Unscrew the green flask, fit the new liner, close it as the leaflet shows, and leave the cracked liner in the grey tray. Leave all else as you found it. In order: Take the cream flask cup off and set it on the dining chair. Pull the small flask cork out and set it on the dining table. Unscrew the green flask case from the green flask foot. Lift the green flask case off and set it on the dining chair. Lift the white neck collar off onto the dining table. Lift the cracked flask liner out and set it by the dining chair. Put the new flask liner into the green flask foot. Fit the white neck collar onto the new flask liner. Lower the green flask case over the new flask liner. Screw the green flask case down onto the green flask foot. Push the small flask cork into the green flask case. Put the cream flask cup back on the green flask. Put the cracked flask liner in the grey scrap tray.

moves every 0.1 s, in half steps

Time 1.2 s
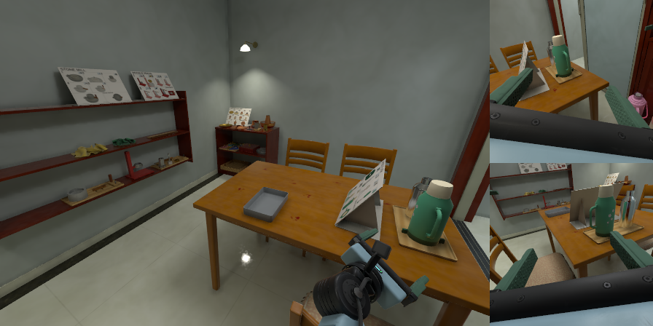C521 R736606310439507579578489561110e726617205 L586595340585508552546536419110e517610240

R500500500500500500492 L500500500500500500470
R488492500498500498500 L508494503498500500500
R470478500491502495500 L521484509492500499500
R448460501485502492500 L539470519486500498500
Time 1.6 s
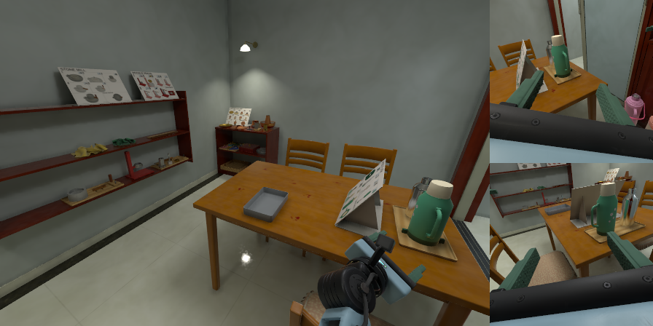C521 R732603310440512579579490561102e726617204 L589593342585509552546532418080e517609243

R430446502480502489500 L558458526480500499500
R420438503478502485500e515490508 L569450529474502500500
R415436502476502485500e517486524 L571448530474502500500e510466589
R415436502476502487500e519480538 L569450531474500500500e531476589
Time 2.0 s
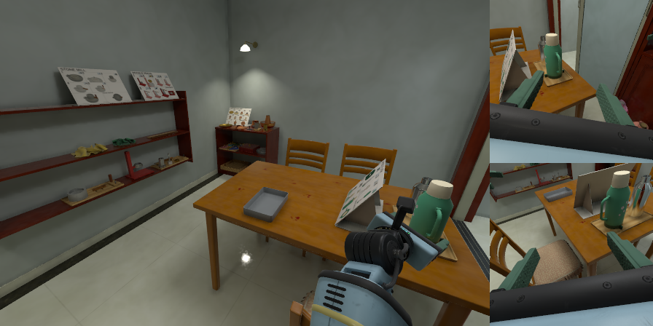C521 R714590311444532576579492561102e729615206 L604582348586518548546517413080e516601261

R415436502478502487500e520472556 L571448530473500498500
R417434499476502487500e518464572 L564452527476500499500
R419436499476502487500e512456585 L554460523480500499500
R415434500476502485500e504444598 L536472515486500500500
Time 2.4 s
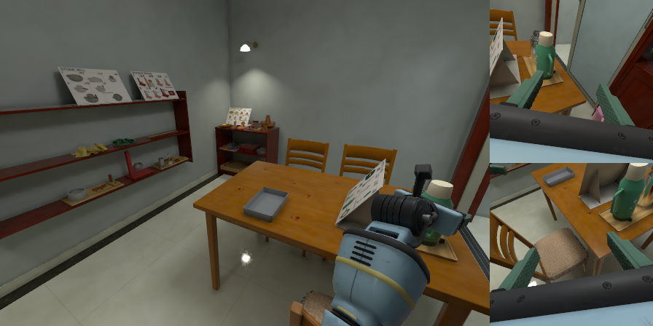C521 R695575311450551570579495561102e732607221 L618573354586525545546501411080e525597277

R415434500476502485500e493436608 L515490506
R415432500476502487500e487424609
R415434500476502487500e498400601
R417434499478502487500e509378590
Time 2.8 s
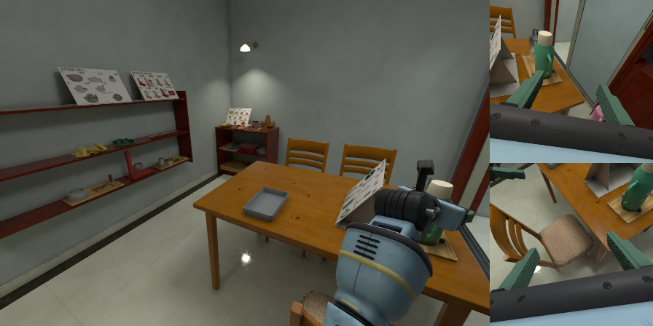C521 R677560311458568560580497560102e731590244 L618572354586526544546500411080e527596280

R423442497478502487500e505372576
R431460498478502487500e494386561
R441484498478502487500e484414543
R457520498478502489500e491446523 L500500500
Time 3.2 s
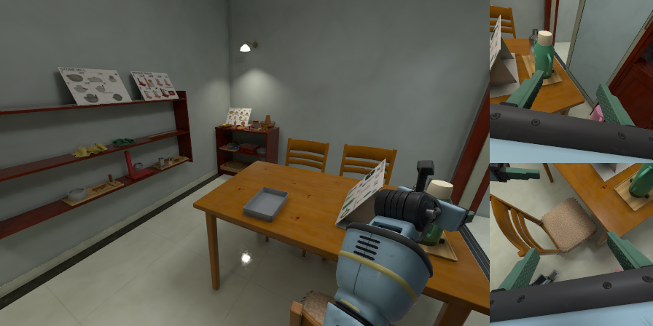C521 R662554310467581548581498559102e730565258 L618572354586526544546500411080e527596280

R473550498481502491500e507468505
R488574498483502492500e519486493
R497578496487502494500e522496487
R501568496491500493500e512510488
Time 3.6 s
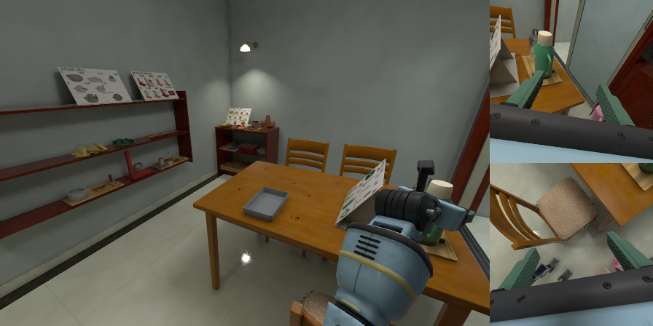C521 R660570310473588539582500557102e733561258 L619572354586526544546500411080e527596280

R502548498494500497500e503516494
R500524500496500499500
R500510500
hold
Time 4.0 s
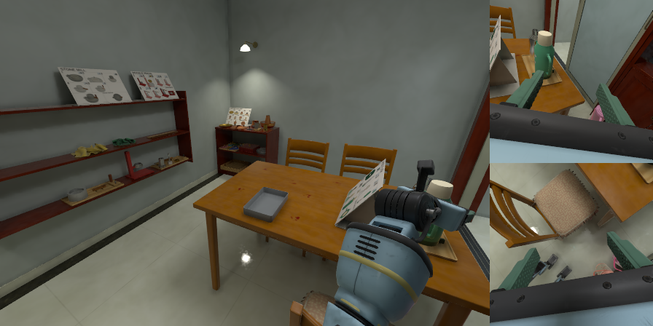C521 R660575310475590536582500557102e733563257 L618572354586526544546500411080e527596280

hold
hold
B500500502
B500500507
B500500515
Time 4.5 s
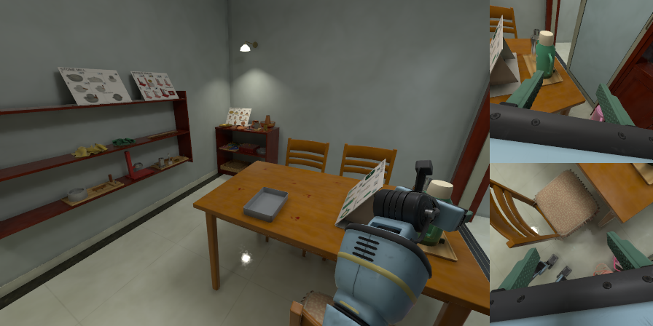C521 R659575310474590536581500559102e733563258 L616572354585526545547500412080e527596279

B500500523
B500500530
B500500537
B500500543
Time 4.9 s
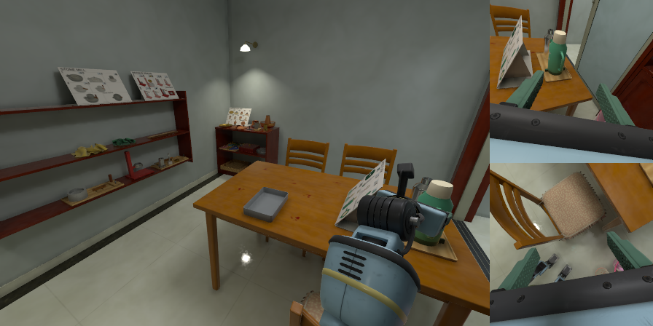C521 R648575313470590533575500566102e728563267 L601572352580526554556500417080e521596270

B500500550
B500500556
B500500561
B500500566
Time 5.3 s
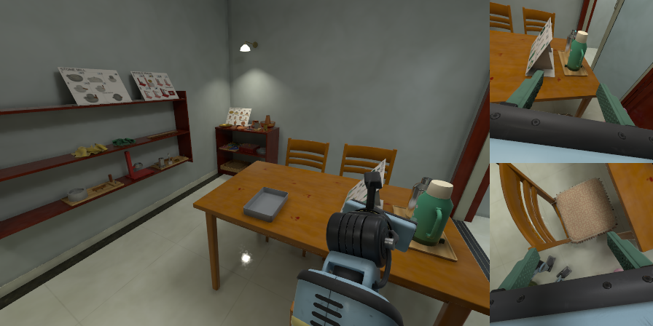C521 R628575315465590527562500579102e716563283 L576572346569526567569500428080e511596251

B500500570
B500500573
B500500576
B500500579
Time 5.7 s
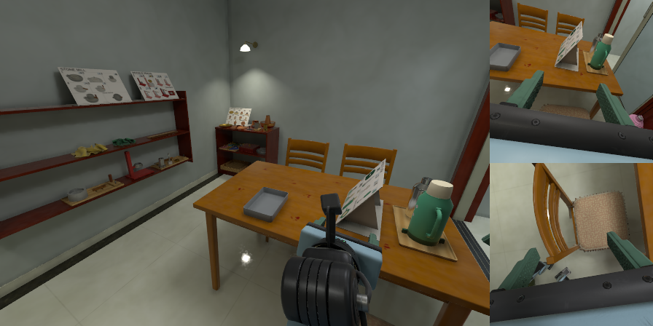C521 R603575313460590519542500591102e696563301 L545572330552526581584500446080e504596224

B500500582
B500500582
B500500581
B500500582
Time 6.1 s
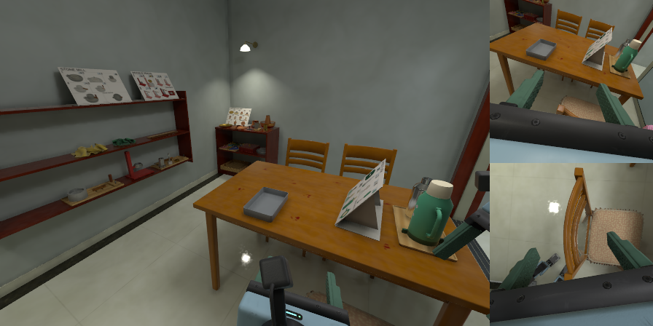C521 R577575303456590508518500598102e669563315 L516572306530526592595500469080e503596193

B500500581
B500500579
B500500576
B500500574
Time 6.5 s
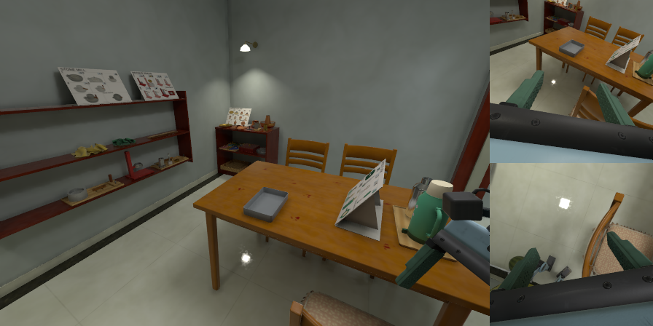C521 R555575288456590497494500600102e641563322 L495572276507526596600500492080e509596163

B500500570
B500500566
B500500560
B500500555
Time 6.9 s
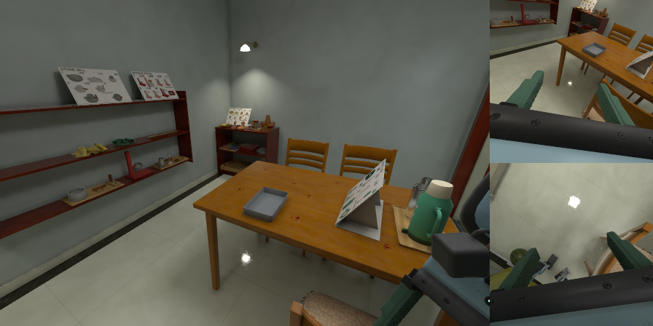C521 R540575273457590489475500597102e617563323 L483572249488526596599500512080e520596140

B500500549
B500500544
B500500536
B500500529
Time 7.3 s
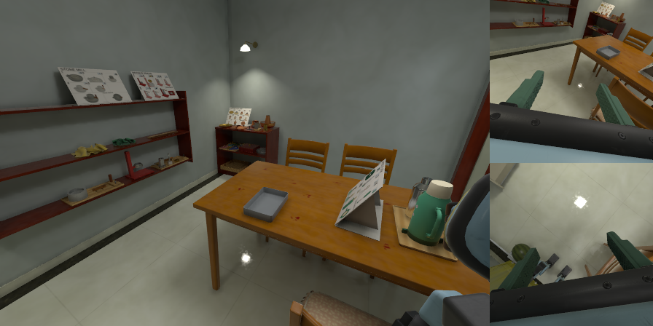C521 R532575261459590483463500593102e601563321 L479572231476526594597500524080e530596126

B500500522
B500500515
B500500508
hold
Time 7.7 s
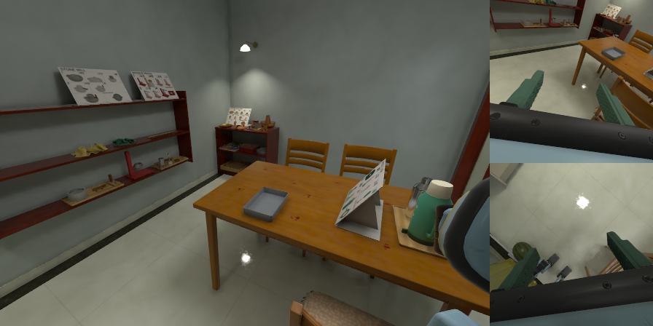C521 R530575257459590482459500591102e595563319 L478572225473526593596500528080e534596121

hold
hold
B502501499
B507505496
B514510491
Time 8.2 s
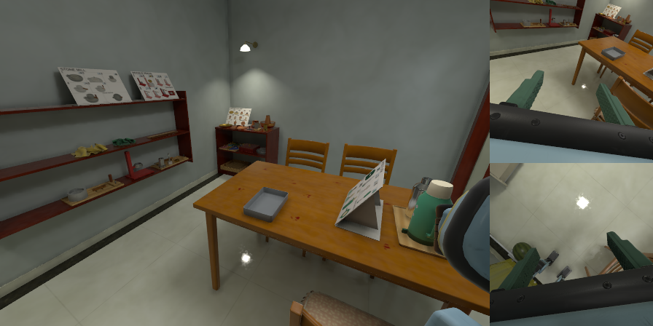C521 R529574258459589482460500591102e594563319 L477572226473526593596500528080e532596122

B522516485
B528520480
B534524477
B539528474
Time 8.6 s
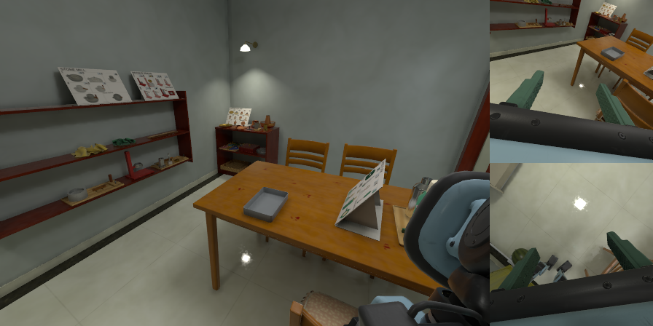C521 R518575262458589484465500594102e587563319 L464572232478526594597500522080e513596126

B543530471
B547532468
B549534466
B550535466
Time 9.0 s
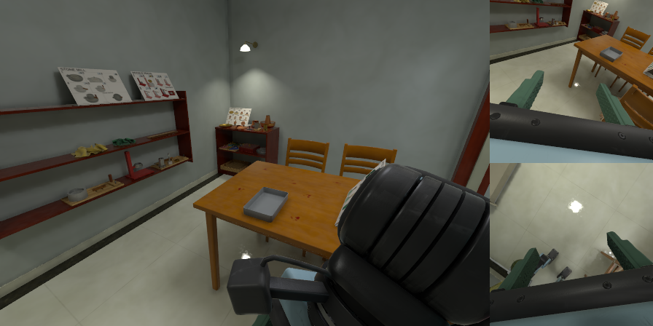C521 R499575270457589488474500597102e573563320 L442572246488526596599500513080e481596135

B550534466
B549533466
B546532468
B544531470
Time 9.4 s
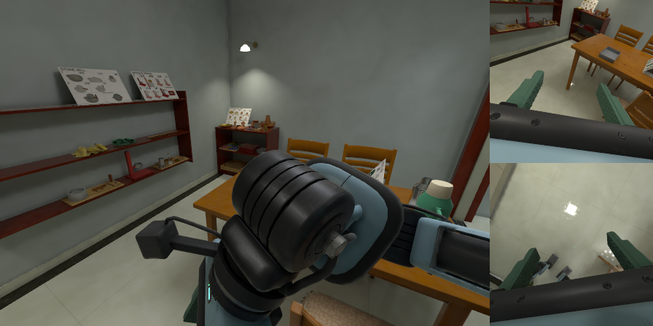C521 R480575281456590493484500599102e559563323 L421572263498526596600500502080e449596148

B540528473
B536525475
B530521479
B523516484
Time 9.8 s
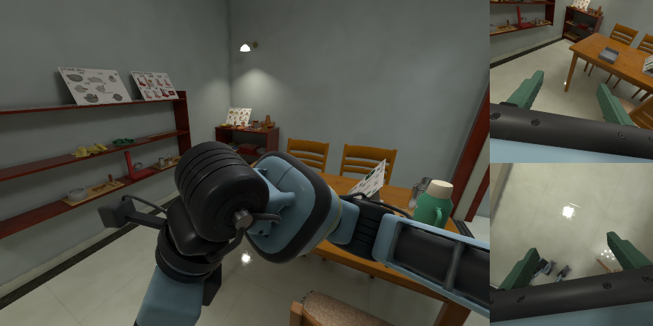C521 R466575290456590496492500600102e549563326 L406572276505526596600500495080e425596160

B516512489
B510507493
hold
B502501499
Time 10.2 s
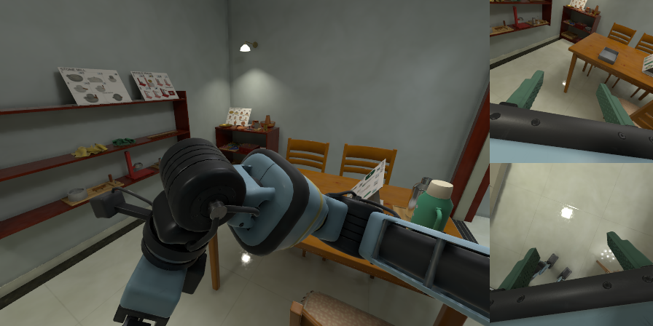C521 R462575293456590497494500600102e546563327 L402572281507526596600500492080e418596164

B504502498
B508504496
B511506494
B514508493
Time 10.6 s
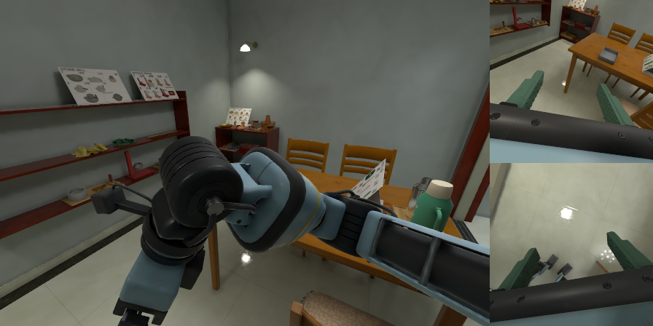C521 R461575295455589498495500600102e544563328 L401572283508526596600500491080e415596167

B517509492
B520510490
B523511488
B526513487
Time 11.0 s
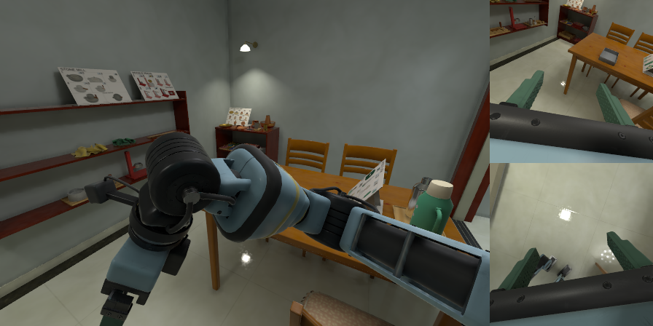C521 R454575301455589499498500600102e539563332 L394572291511526596599500488080e405596174

B528514486
B531515484
B534516483
B536518482
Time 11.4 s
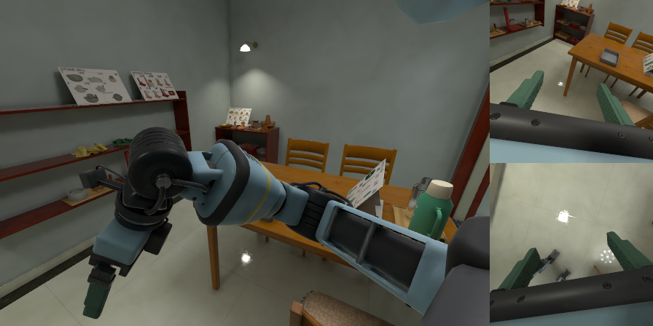C521 R445574310455589501503500600102e531563338 L384572304516526595599500484080e389596186

B538519480
B541520479
B544521478
B546522477
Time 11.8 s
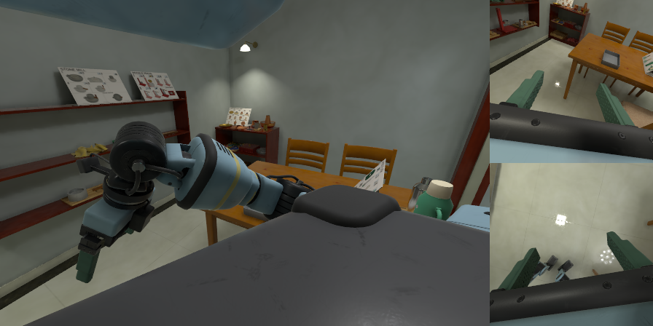C521 R433575324456589504509500600102e521563346 L372572321522526594597500477080e370596204

B548523475
B550524475
B552525474
B554526473
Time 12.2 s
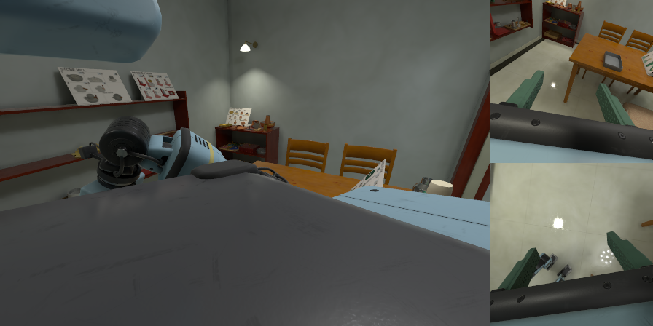C521 R420574342456589508517500599102e509563357 L359572344529526592595500470080e348596227

B556527471
B558528470
B559528470
B561529470
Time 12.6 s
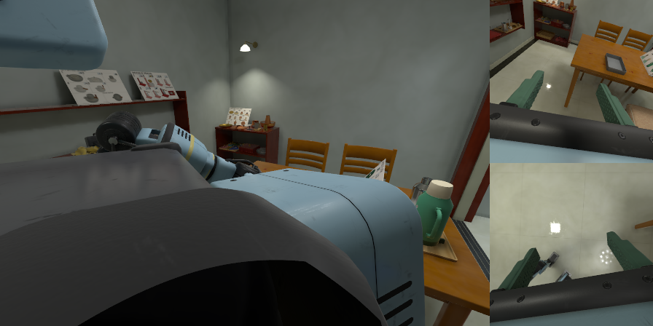C521 R407575364457589512526500597102e497563370 L346572371537526589592500461080e324596256

B562530469
B564530468
B564530467
B564531467
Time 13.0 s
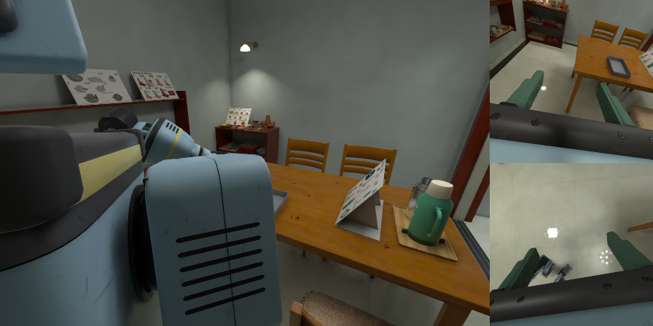C521 R395575389458590516535500594102e485563386 L335572402546526585588500452080e302596290

B566531467
B567532467
B567532466
B568532466
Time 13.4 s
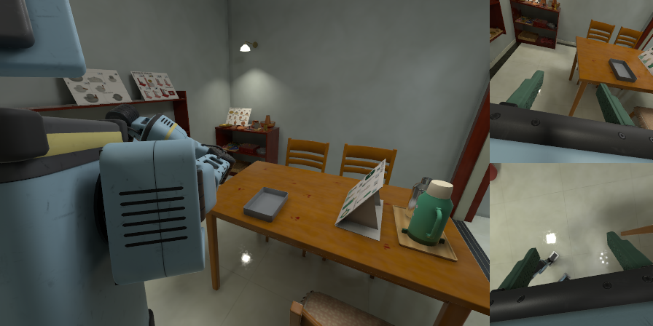C521 R385575416460590520545500589102e474563405 L327572436554526580583500444080e282596327

B568532466
B568532466
B568532465
B568532466
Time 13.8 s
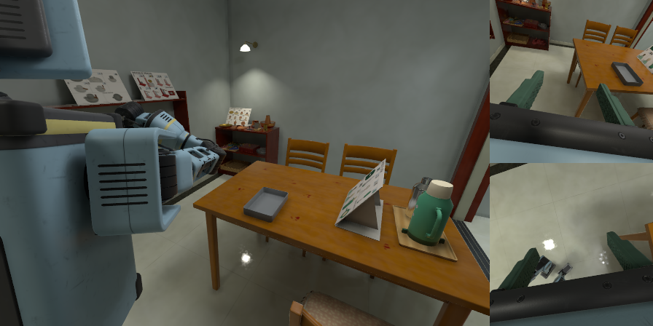C521 R377575445463590524554500584102e465563424 L322572471563526573576500435080e266596367

B568532466
B568532466
B566532466
B566531466
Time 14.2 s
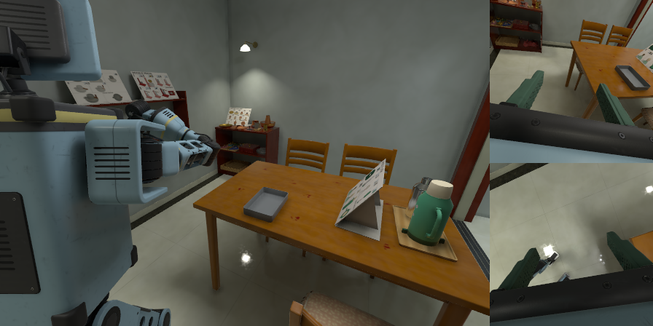C521 R373575475465590528563500578102e458563445 L321572506570526566569500427080e254596409

B565531467
B564531468
B564530468
B563529468
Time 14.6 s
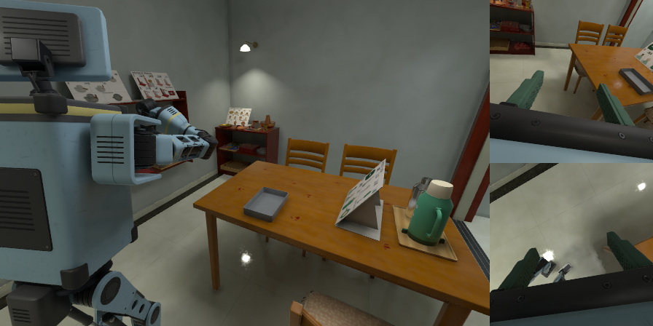C521 R372575503468590531570500571102e454563465 L323572540576526559561500421080e247596450

B562529469
B559528470
B557528471
B555527472
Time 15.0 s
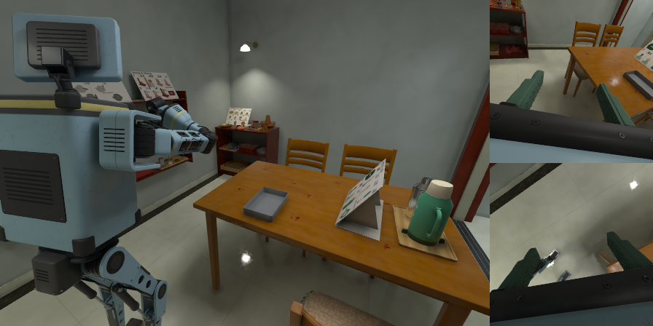C521 R374575530471590534577500564102e451563484 L328572571582526552553500415080e244596488

B554526473
B552525474
B551524474
B549524475
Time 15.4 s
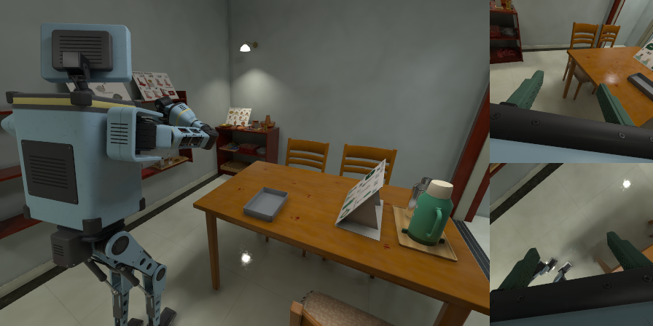C521 R377575553474590536582500558102e451563500 L335572597586526545546500411080e245596522

B546523477
B544521478
B542520479
B539519480
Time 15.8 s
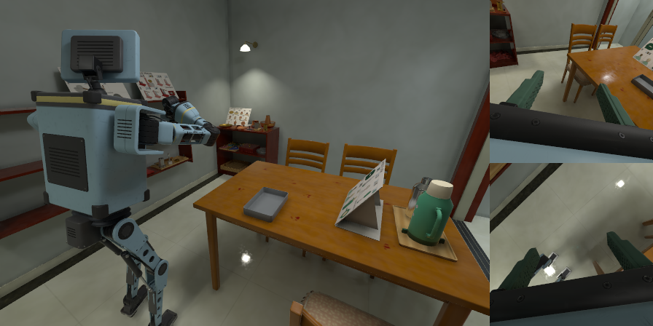C521 R382575572477590538585500552102e451563515 L343572619588526539540500408080e247596551

B536518481
B534517482
B532516484
B529514486
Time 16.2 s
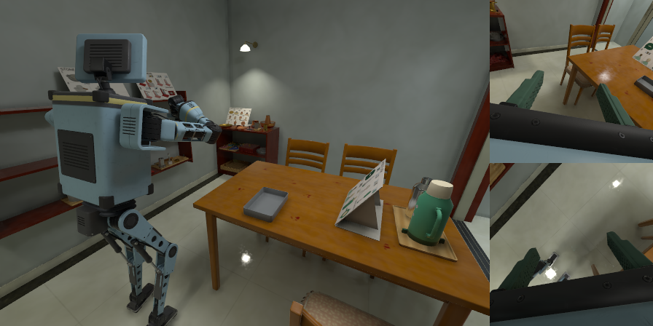C521 R386575587479590539588500547102e452563526 L350572636590526534535500406080e251596573

B526513487
B523511488
B520510490
B517509491
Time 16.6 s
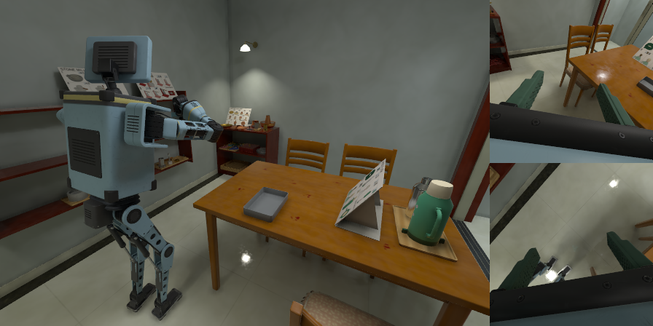C521 R389575597480590540590500544102e453563533 L355572647592526530531500405080e254596588

B514507493
B511505494
B508504496
B505503497
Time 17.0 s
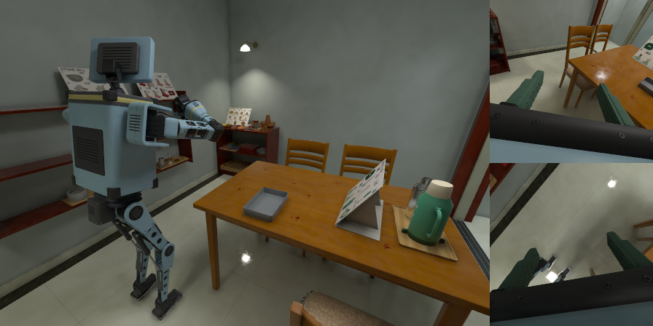C521 R391575601481590540591500542102e454563537 L358572653592526529530500405080e255596595

hold
B503502497
B507504491
B513507483
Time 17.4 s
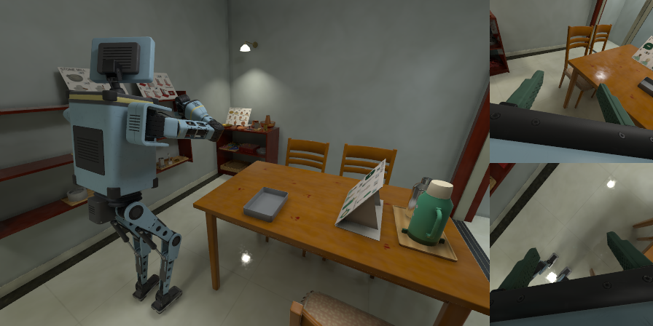C521 R392574602482589541591500541102e454563537 L360572654593526527528500404080e256596598

B519510475
B525514468
B530517460
B535519454
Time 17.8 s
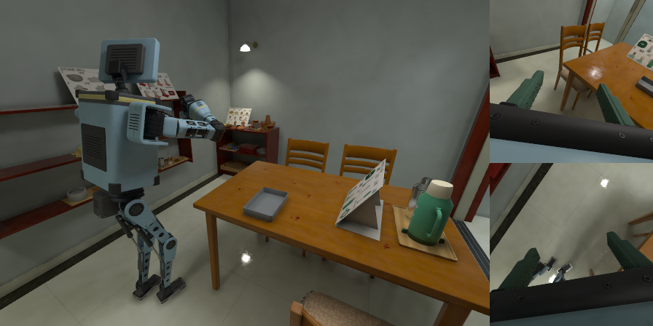C521 R402574609486589542595500532102e457563538 L374572663595526518519500402080e266596618

B539520448
B544523442
B549525436
B552526432
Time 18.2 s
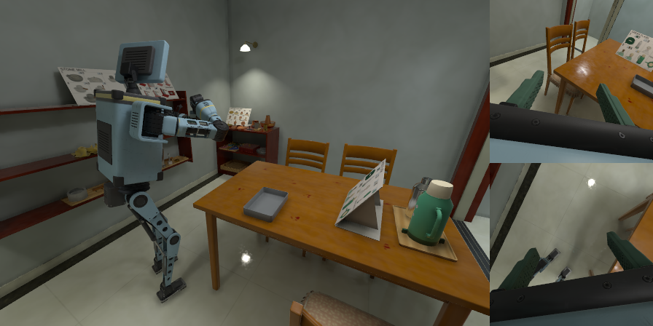C521 R420574618493589544599500515102e462563538 L402572676597526502502500400080e288596651

B555528428
B557529425
B559529422
B562530420
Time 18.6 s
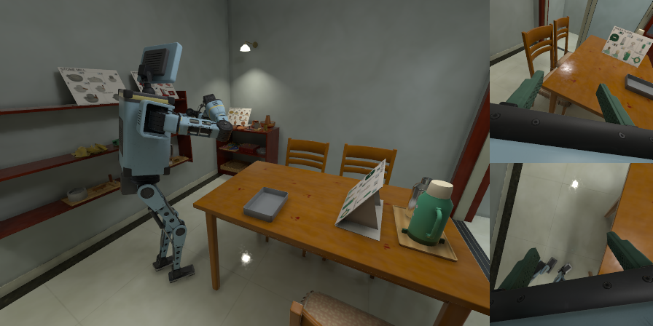C521 R446574625504589544600500492102e469563538 L442572686594526479478500402080e325596687

B562531419
B563531418
B562531419
B562530420
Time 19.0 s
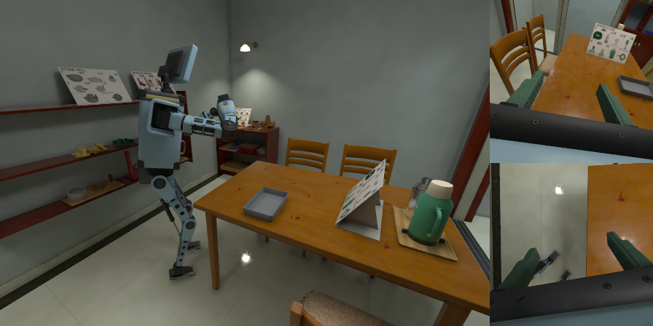C521 R475575626515590542594500467102e475563535 L487572686586526456455500411080e374596716

B560530421
B559529423
B556528426
B553527430
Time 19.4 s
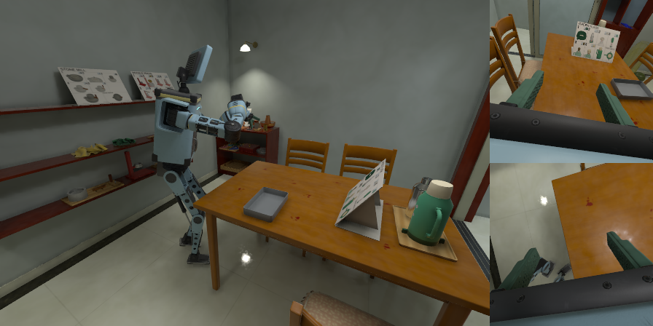C521 R502575620524590537584500446102e481563532 L528572675573526437435500424080e424596731

B550526434
B546524440
B542522445
B537519451
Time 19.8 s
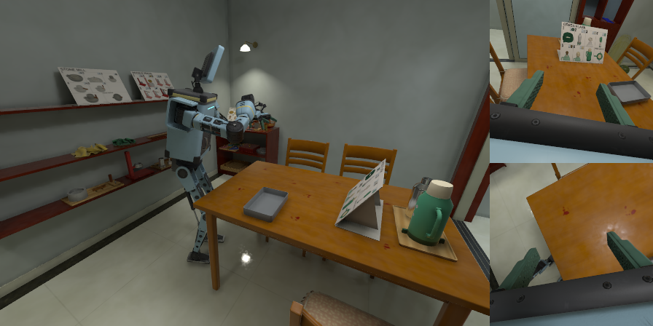C521 R523575610531590532572500431102e485563528 L558572660560526425422500438080e467596734

B532517458
B526515465
B521512472
B515509479
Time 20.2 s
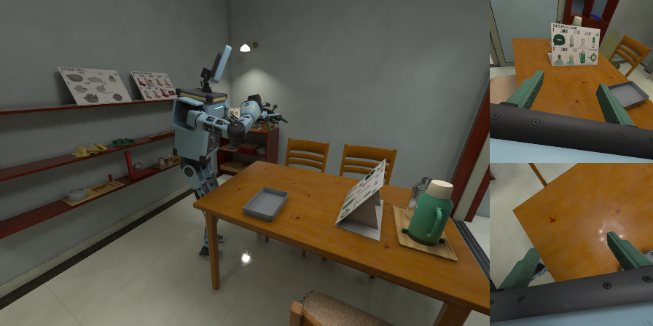C521 R533575602534590529564500423102e487563525 L575572648551526418415500447080e492596732

B509505487
B504502494
hold
hold
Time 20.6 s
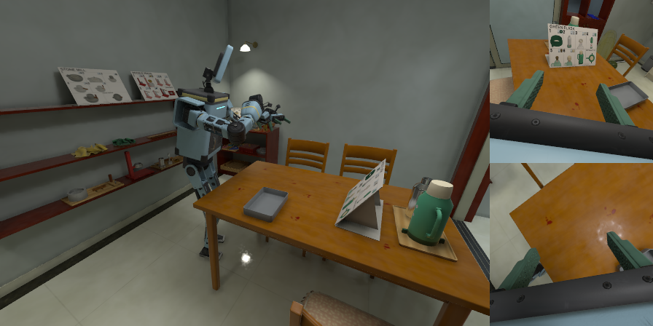C521 R535575600535590528562500422102e487563524 L577572644549526417414500449080e498596731

hold
hold
hold
hold
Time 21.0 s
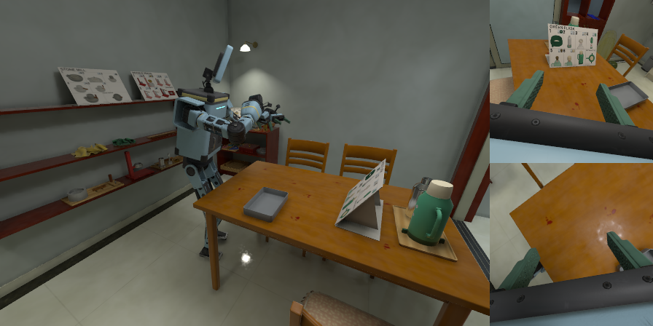C521 R535575600535590528562500422102e487563524 L577572645549526417414500449080e497596731

hold
hold
B499501498
B497503496
B495504494
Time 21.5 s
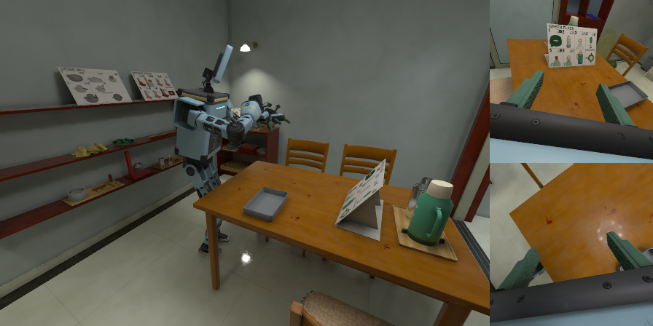C521 R535575600535590527562500421102e486563525 L577572644549526417414500450080e498596731

B494506492
B493507490
B491508488
B490510485
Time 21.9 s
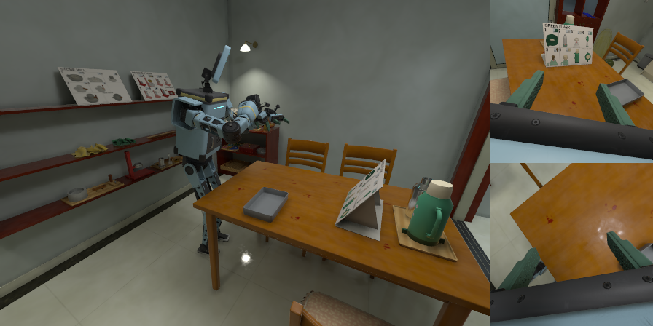C521 R531575601536590526559500419102e480563527 L575572643546526415412500453080e498596733

B489512483
B487513481
B485514480
B484516478
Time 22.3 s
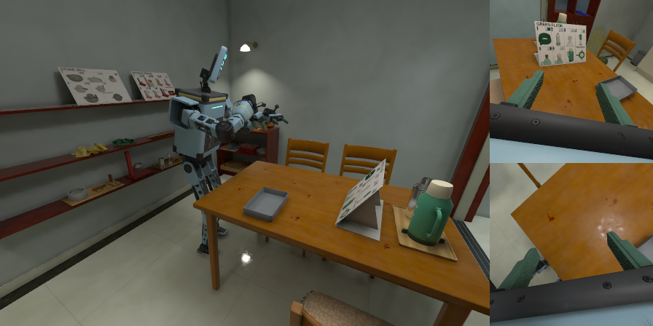C521 R525575602537590524554500416102e471563531 L571572642541526412409500458080e500596736

B483517475
B482518473
B480520472
B479522470
